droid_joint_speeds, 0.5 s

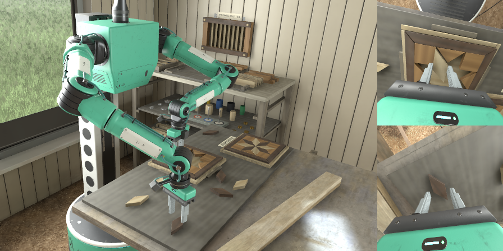R joints 81 44 -112 71 94 -62 -50, 666 -380 783, -1 1 -100, -98 22 1, 50. L joints 69 17 -104 109 64 -79 98, 404 -16 789, -1 0 -100, 0 100 0, 37. Torso joints 662. Base. Camera 1193 -1166 1511, -50 78 -39, 83 56 5

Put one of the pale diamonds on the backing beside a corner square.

[-0.01, 0.00, 0.00, -0.01, 0.00, 0.00, -0.04, 0.54, 0.00, 0.00, 0.00, 0.00, -0.01, 0.00, 0.00, 0.71, 0.000, 0.000, 0.000, 0.000]
